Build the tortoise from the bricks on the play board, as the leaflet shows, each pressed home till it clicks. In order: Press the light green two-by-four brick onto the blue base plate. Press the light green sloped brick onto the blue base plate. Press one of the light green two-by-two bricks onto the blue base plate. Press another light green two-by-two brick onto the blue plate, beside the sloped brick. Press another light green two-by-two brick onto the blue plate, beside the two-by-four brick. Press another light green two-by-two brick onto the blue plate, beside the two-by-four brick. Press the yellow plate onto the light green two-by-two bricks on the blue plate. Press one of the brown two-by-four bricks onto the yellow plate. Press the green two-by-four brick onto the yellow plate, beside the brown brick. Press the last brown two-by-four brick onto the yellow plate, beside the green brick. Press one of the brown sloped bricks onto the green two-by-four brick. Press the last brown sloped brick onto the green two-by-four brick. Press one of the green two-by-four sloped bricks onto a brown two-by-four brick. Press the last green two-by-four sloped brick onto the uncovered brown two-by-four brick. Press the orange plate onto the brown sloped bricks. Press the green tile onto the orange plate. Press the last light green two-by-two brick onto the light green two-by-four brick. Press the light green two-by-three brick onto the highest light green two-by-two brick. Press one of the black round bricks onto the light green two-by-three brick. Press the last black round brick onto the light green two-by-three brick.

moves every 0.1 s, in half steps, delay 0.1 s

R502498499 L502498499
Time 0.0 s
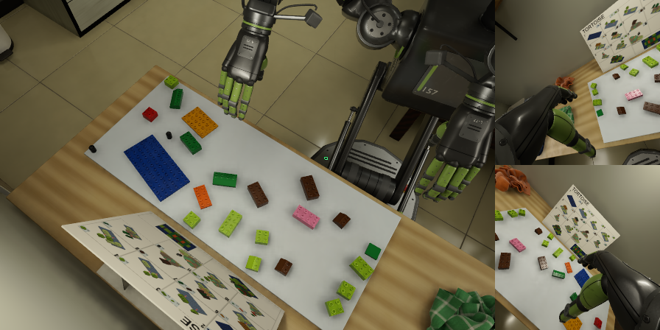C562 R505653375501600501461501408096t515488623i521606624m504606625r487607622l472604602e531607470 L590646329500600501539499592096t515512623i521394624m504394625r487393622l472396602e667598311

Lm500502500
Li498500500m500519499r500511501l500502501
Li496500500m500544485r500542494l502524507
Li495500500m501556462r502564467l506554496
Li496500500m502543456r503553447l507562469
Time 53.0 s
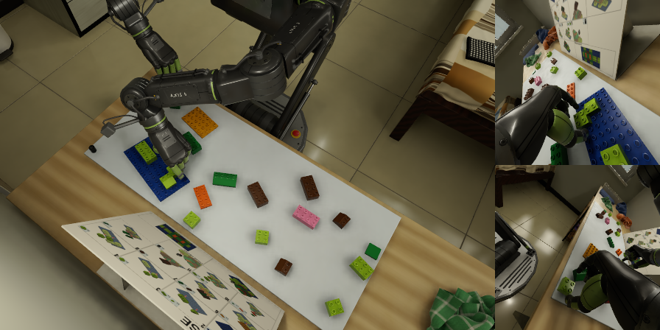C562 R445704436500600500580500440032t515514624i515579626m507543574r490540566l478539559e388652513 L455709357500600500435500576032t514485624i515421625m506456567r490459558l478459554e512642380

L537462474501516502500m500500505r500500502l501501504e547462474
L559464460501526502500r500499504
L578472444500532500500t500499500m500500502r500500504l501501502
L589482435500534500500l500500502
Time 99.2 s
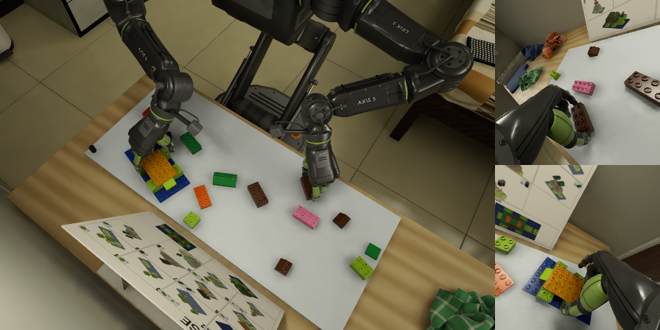C562 R445700359500600500423500437056t515498624i515595625m506544574r490540566l478539559e426647441 L546710346500600500475500597038t515489625i515416626m506456570r491460561l479460556e612642389

R487492530500464500500 L443444506500526500500m500500497r500500497l500500498
R487492528500456500500e447492542 L415450506500532500500e460474466
R487492528500450500500e448492544 L397460506500536500500t501485498m500500497r499499497l500500498e441466452
R487492528500448500500e451498547 L386470506498538501500
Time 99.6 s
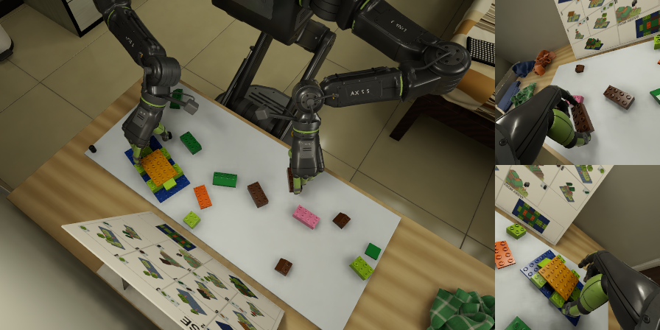C562 R442698365499600500443500418056t515498624i515595625m506544574r490540566l478539559e415646448 L532700347500600500495500600038t515489625i515416626m506456567r491460559l479460554e608639385

R488492527499450498500e455500547 L383480508498538501500m500500497l500499498
R489492529499450498500e462498542 L383488508500538500500
R487492530500450500500 L384494507500538500500
R487490530500450500500 L383496508500536500500m500499499r500498499l500499499
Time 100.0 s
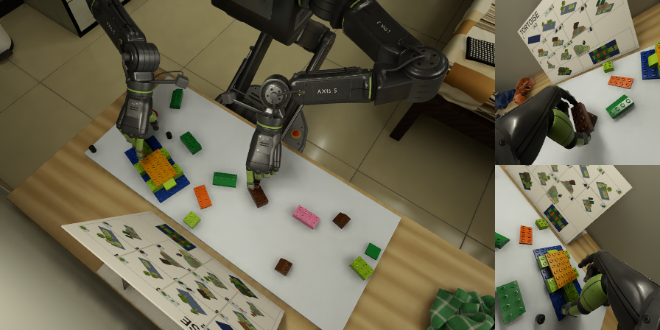C562 R439697370500600500479500402056t515498624i515595625m506544574r490540566l478539559e405646459 L506697348501600500524500597038t515489624i515416626m506456563r490459557l478459552e590632375

R487490528500448500500 L383500510501536502500
R487494528500448500500 L383502508499538503500e411492479
R488494527500448500500 L383506508498538501500e411494484
R489494529500448500500 L383506508498538501500e409500489
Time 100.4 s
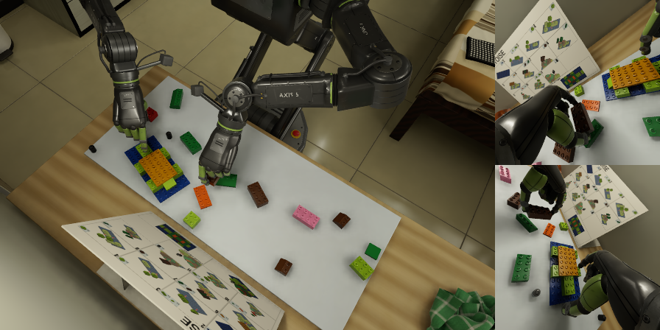C562 R437696376500600500512500401056t515498624i515595625m506544574r490540566l478539559e399646467 L484697350500600501547499588039t515489624i515416626m506455563r490457556l478458551e571630368

R487494530500450500500 L387510508501536502500
R487494530500454500500 L397510506501534502500
R489494529500458500500 L414512504498530501500
R488498527500466500500 L440510503498522501500
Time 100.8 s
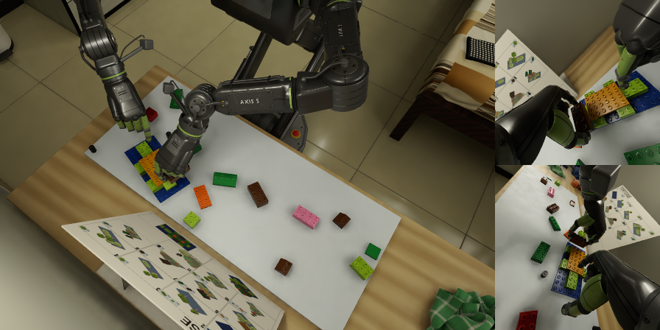C562 R434695382500600500548500412056t515498624i515595625m506544574r490540566l478539559e396648473 L459700351501600501570499572039t515489624i515416626m506455563r490457556l478458551e551632367

R489502525500476500500 L464508503499512503500
R494502516501488502500 L483504501501506502500
L496502500
L500500500
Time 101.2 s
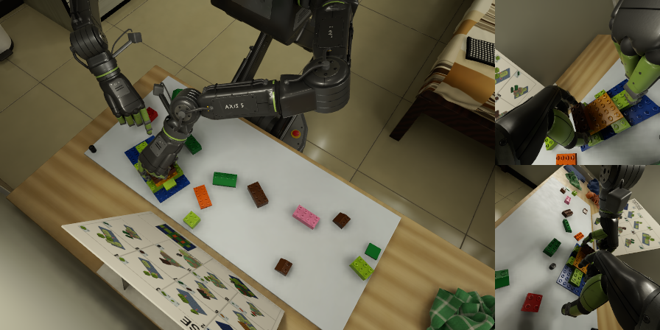C562 R432695386500600500563500422056t515498624i515595625m506544574r490540566l478539559e395650475 L449702352500600501578499563039t515489624i515416626m506455563r490457556l478458551e543634368

R503498501
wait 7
L503498501
R503498501
L503498501
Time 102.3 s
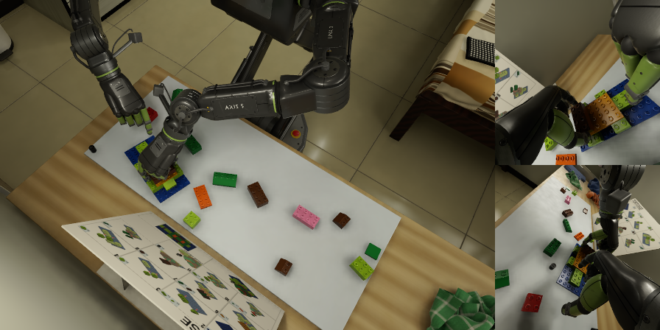C562 R432695386500600500563500422056t515498624i515595625m506544574r490540566l478539559e395650475 L449702352500600501577500563039t515489624i515416626m506455563r490457556l478458551e543635368

hold
hold
L503502501498498501500
L504506500
L503508503
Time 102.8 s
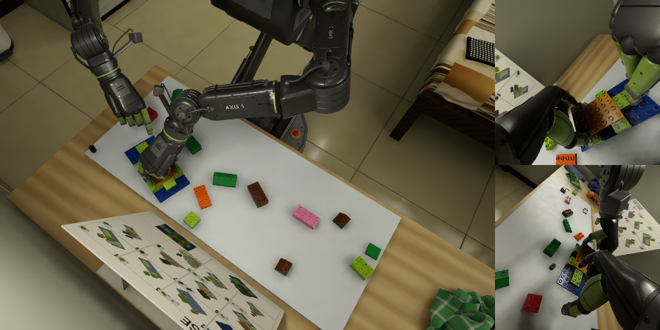C562 R432695386500600500563500422056t515498624i515595625m506544574r490540566l478539559e395650475 L449702351500600500577500564039t515489624i515416626m506455563r490457556l478458551e543635368

L501506502
L501502502e492494502
Le498496501
hold
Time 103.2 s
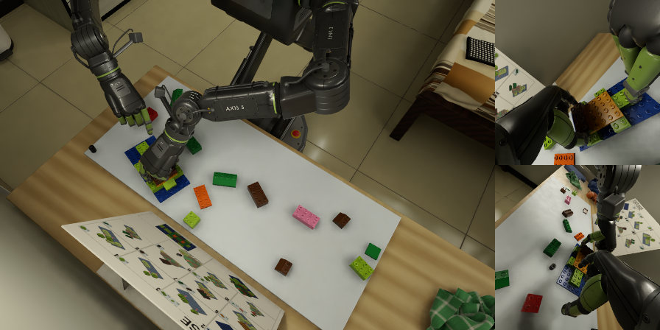C562 R432695386500600500563500422056t515498624i515595625m506544574r490540566l478539559e395650475 L449704352500600500577500564039t515489624i515416626m506455563r490457556l478458551e543635368

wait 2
Lt502476497i502524497m500500501r500500501l500500501
L503502501t502463492i503536492
L503506501t503462491i504537491
L503508501t503461490i504538490r500499499l501500500
L503512501m500500499
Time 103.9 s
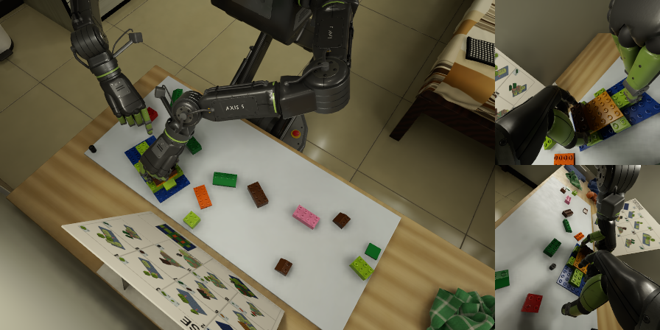C562 R432695386500600500563500422056t515498624i515595625m506544574r490540566l478539559e395650475 L449704352500600500577501564038t515489624i515417625m506455564r490457557l478458552e543635368

L503516503
L503520503
L505522502
L505524502
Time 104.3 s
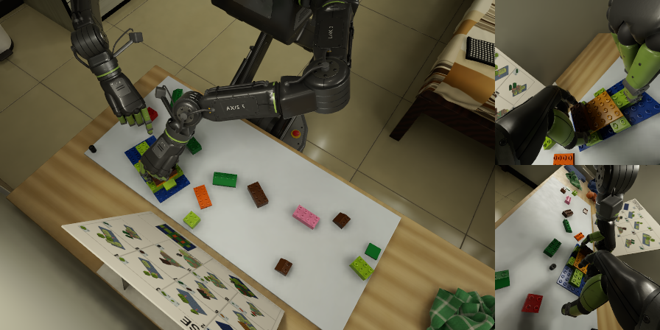C562 R432695386500600500563500422056t515498624i515595625m506544574r490540566l478539559e395650475 L449704352499600499577501564038t515488624i516417625m506455563r490457556l478458551e543636368

L507528501
L506530504
L506530504
L506530504
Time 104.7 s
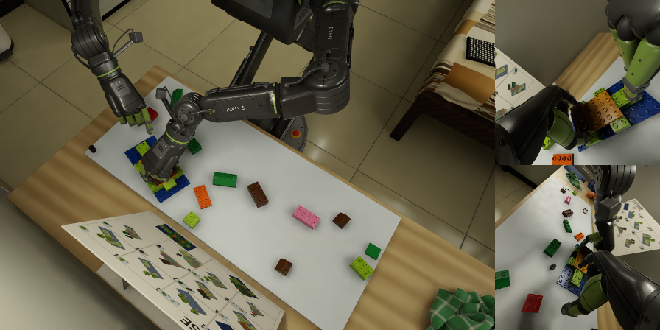C562 R432695386500600500563500422056t515498624i515595625m506544574r490540566l478539559e395650475 L449705352499600499577502564038t515489624i516417625m506455563r490457556l478458551e543636368

hold
hold
hold
L503512503t501480498i501520498
L503498501t501500500i500501500
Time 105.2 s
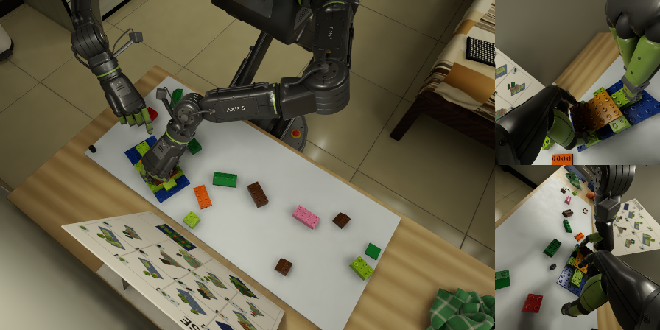C562 R432695386500600500563500422056t515498624i515595625m506544574r490540566l478539559e395650475 L449706352498600499577502564038t515489624i516417625m506455563r490457556l478458551e543637368

L500496500t500502500i500498500
Lt500504500i500496500
Lt500510499i500490500m500501503r500501502l500501501
L502494504t500514499i500487500m500501506r500500504l500500503
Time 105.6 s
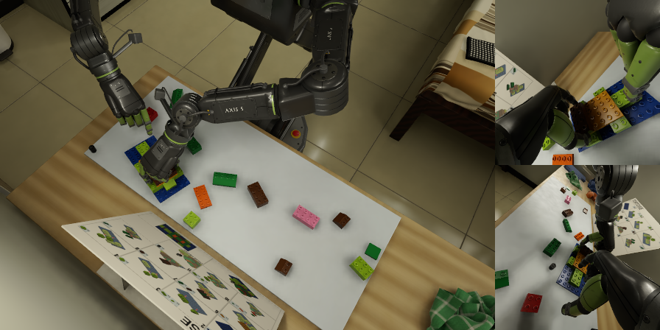C562 R432695386500600500563500422056t515498624i515595625m506544574r490540566l478539559e395650475 L449705351500600500577500564042t515492624i515415625m506455563r490457556l478458551e543636368

L501490502t500509500i500492500m500500507r500501504l500502505
R503500501 L503484501t500503500i500498500m500500506r500503504l500501503
R517502499 L509474500500496500500m500500506r500503504l501503504e503482501
R534506498 L517466499500492500500r500501504
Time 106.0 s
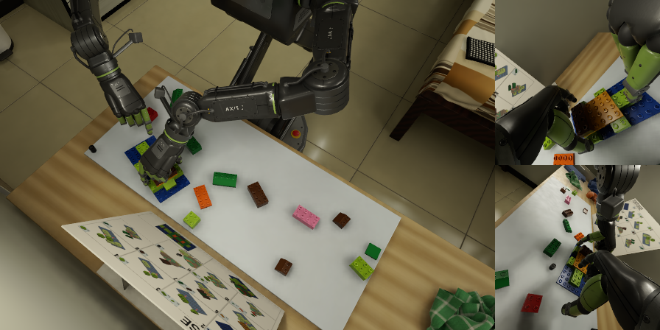C562 R432695386500600500563500422056t515498624i515595625m506544574r490540566l478539559e395650475 L449704352500600500577500564059t515504624i515403625m506456569r490458560l478459555e543635368

R544508495 L541462492500480500500t500499500r500500504l501501503
R548510494 L566462485500466500500m500500501r500500502
R548510495e511498480 L580470483500456500500r500500502
R548508495 L586480482500452500500
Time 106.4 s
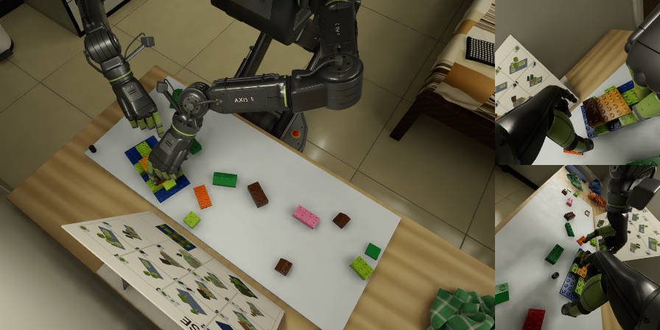C562 R441697385500600500563500422056t515498624i515595625m506544574r490540566l478539559e397651472 L458697350500600500566500575057t515502624i515405625m506456574r490460565l479461559e550631367

R548506494 L588488481500452500500l500500501e549488502
R547510496 L586492480500450500500e546488503
R548510495 L586494480499450498500
R548510495 L586496482499450498500
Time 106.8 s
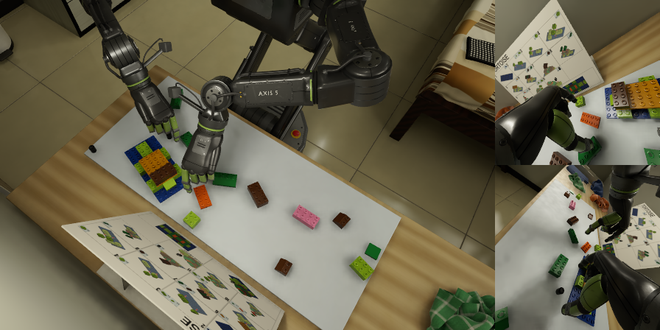C562 R451699383500600500563500422056t515498624i515595625m506544574r490540566l478539559e399650467 L476694345499600500535500594057t515502624i515405625m506456574r490460566l479461560e561628368

R546510494 L586500482502450499500
R544510495 L586502482502450499500
R538510496 L586504482499452498500e534500506
R530510497 L586506482499452498500
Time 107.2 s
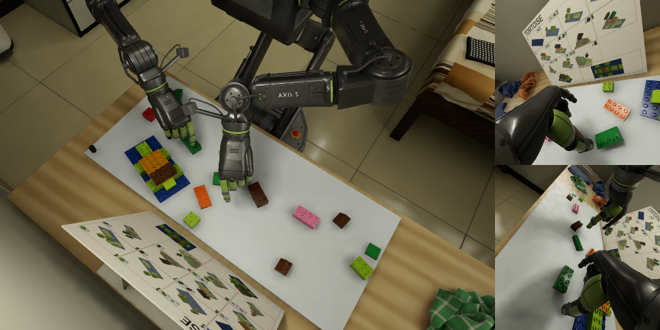C562 R461702382500600500563500422056t515498624i515595625m506544574r490540566l478539559e403652462 L495694340499600500497500600057t515502624i515405625m506456574r490460566l479461560e571629369

R518508501 L585506483499454498500
R507506501 L581510485502460499500
L565510488502470499500
L544508491499478498500
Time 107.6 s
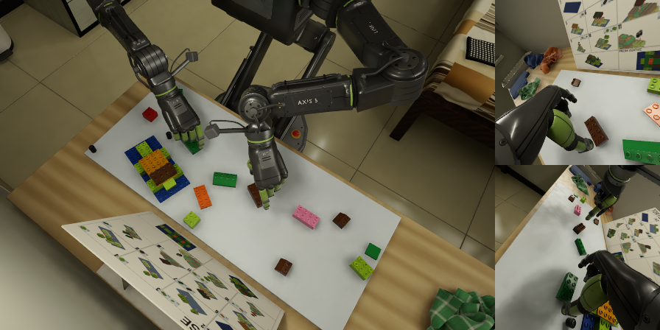C562 R466704381500600500563500422056t515498624i515595625m506544574r490540566l478539559e405653459 L514696336499600500464500593057t515502624i515405625m506456574r490460566l479461560e580630371

L521504497499488498500
hold
hold
hold
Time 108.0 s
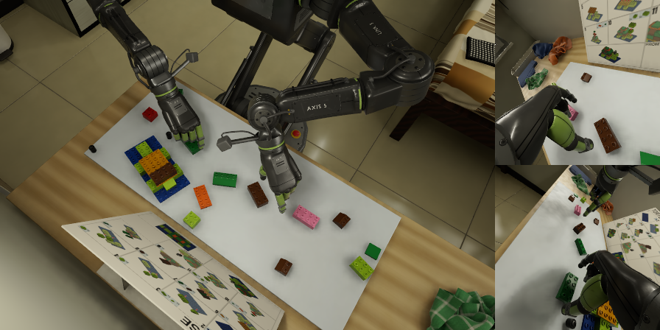C562 R466705381500600500563500422056t515498624i515595625m506544574r490540566l478539559e405653460 L520697334500600500454500589057t515502624i515405625m506456574r490460566l479461560e583632371

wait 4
L497496503
hold
hold
hold
R497518503t500505500i500494500 L501498502
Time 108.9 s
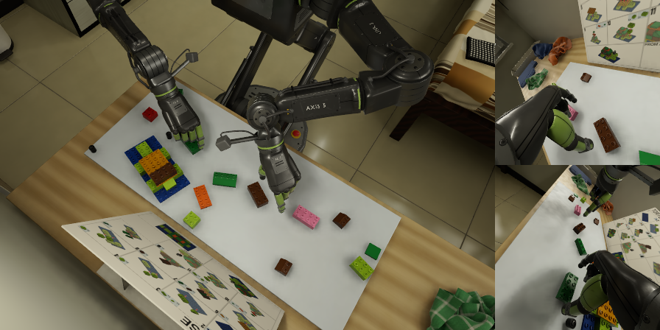C562 R466705381500600500563500422056t515498624i515595625m506544574r490540566l478539559e405653459 L520697335500600500455500589057t515502624i515405625m506456574r490460566l479461560e582631371

R496536502
R496536500i500494500
R498522501499500498500t500504500i500494500e502508499
Rt500504500i500494500 Le496492500
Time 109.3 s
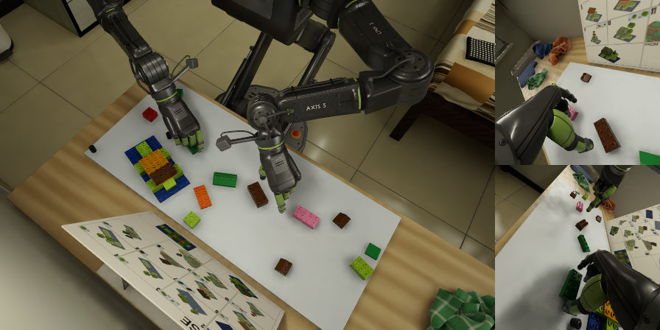C562 R465710381500600500563500422049t515503624i515589625m506544574r490540566l478539559e406656460 L520697335500600500455500589057t515502624i515405625m506456574r490460566l479461560e582632371

R499500503t500504500i500494500
Rt500504500i500494500
Rt500504500i500495500
Rt501500500i500499500
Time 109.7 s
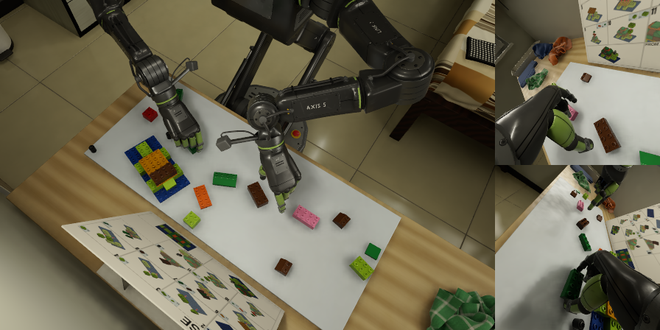C562 R465712381500600500563500422042t515506624i515584625m506544574r490540566l478539559e405656460 L520697335500600500455500589057t515502624i515405625m506456574r490460566l479461560e582630371

Rt501505500i501494500m500500499r500500499
Rt500511500i501489500m500500497r500500497l501500498
Rt500515500i501485499
Rt500515499m500500497r500500497l501500497
Rt500515499i501485498m500500497r500500497
R499498503m500500497l501500498
Rm500500497r500500497l500500498
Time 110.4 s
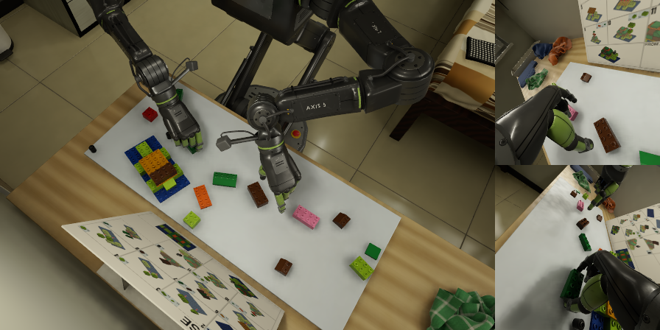C562 R465712381500600500563500422040t515508625i515581626m506544571r490540562l479540556e405656460 L520697335500600500455500589057t515502624i515405625m506456574r490460566l479461560e582630371

R499498503t501515499m500500497l500500498
hold
R499498503m500500497r500501497l500501498
hold
R496490500500502500500m500500497l500501498
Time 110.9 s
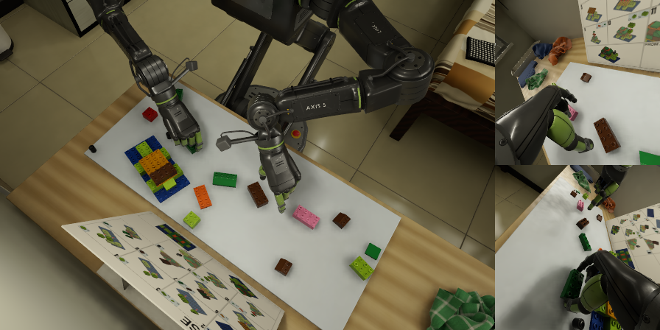C562 R465712381500600500563500422040t515508624i515581625m506544566r490540558l478540553e405656460 L520697335500600500455500589057t515502624i515405625m506456574r490460566l479461560e582630371

R490476493500506500500
R487466486500516500500m500501498r500501499l500501499
R484464483500528500500
R481464482500540500500
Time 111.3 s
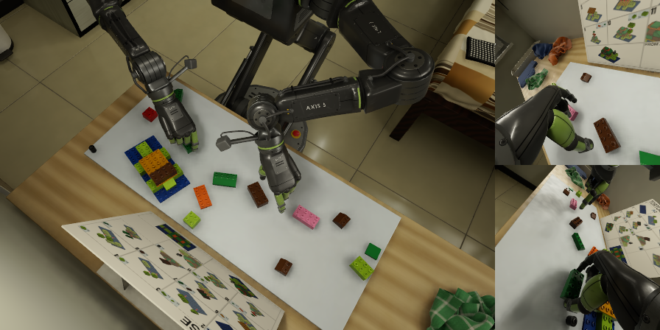C562 R463707379500600500556500417040t515508624i515581625m506544563r490541557l478541552e405654460 L520697335500600500455500589057t515502624i515405625m506456574r490460566l479461560e582630371

R480466481500548500500r500502499
R481468478498552501500
R479468479498552501500
R478468477500552500500
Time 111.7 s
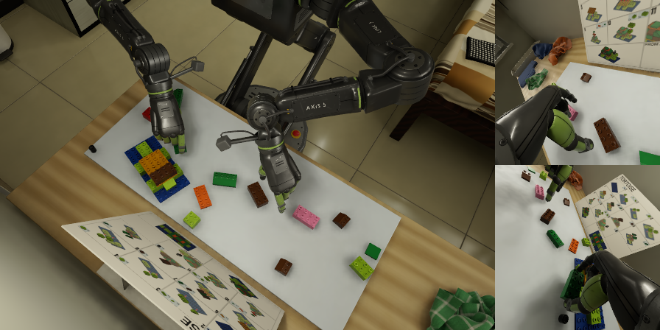C562 R458700374500600500523500403040t515508624i515581625m506545563r490543556l478542551e406649458 L520697335500600500455500589057t515502624i515405625m506456574r490460566l479461560e582630371

R478470477500552500500e517478479
R477472478500552500500e521478475
R476474476500552500500e522482477
R475478474500552500500e529486471
